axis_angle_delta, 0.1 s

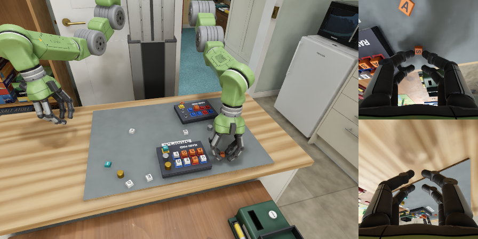R 507 -370 96, 11 22 -97, -89 46 1, 13, tips 18 -15 147, 18 14 146, -18 15 147, -18 -15 147. L 703 153 36, 20 -4 -98, 19 98 0, 14, tips 18 15 147, 18 -15 146, -18 -15 146, -18 15 147. Base. Camera 1118 -107 546, -76 18 -63, 20 98 4

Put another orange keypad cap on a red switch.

right position: 0.0 0.0 0.0; gripper: 1.4; thumb: 0.0 0.0 0.0; index: 0.0 0.0 0.0; middle: 0.0 0.0 -0.1; ring: 0.0 -0.1 0.0
left position: -0.1 -0.2 -0.1; rotation: 0.08 0.10 -0.99 0.5; gripper: 0.5; thumb: 0.0 -0.5 0.0; index: 0.0 0.4 0.0; middle: 0.0 0.4 0.0; ring: 0.0 -0.5 0.0
base: 0.0 0.0 0.0
